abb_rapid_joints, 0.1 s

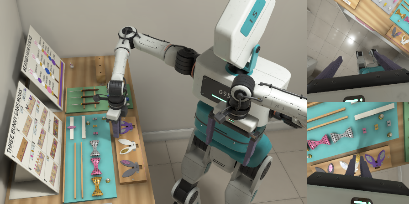R joints 97 91 -111 126 -99 78 101, 316 -397 59, 0 -1 -100, -91 -42 0, 17. L joints 134 37 -98 108 129 -97 72, 347 136 358, 0 0 -100, 0 -100 0, 128. Torso joints 363. Base. Camera 1140 437 1235, -60 -47 -65, -64 77 4
T_ROB_R: MoveAbsJ [96.9,90.6,-111.5,125.7,-99.1,78.3,101.3], vmax, fine, tool0;
T_ROB_R: g_MoveTo 16.5;
T_ROB_L: MoveAbsJ [133.9,37.0,-97.5,108.2,129.2,-97.5,71.5], vmax, fine, tool0;
T_ROB_L: g_MoveTo 128.0;
Set_torso [362.7];
Set_base [0.0,0.0,0.0];

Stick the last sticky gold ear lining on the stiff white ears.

T_ROB_R: MoveAbsJ [95.1,88.5,-111.9,128.7,-100.6,76.7,110.2], vmax, fine, tool0;
T_ROB_R: g_MoveTo 0.0;
Set_base [0.1,0.0,0.0];
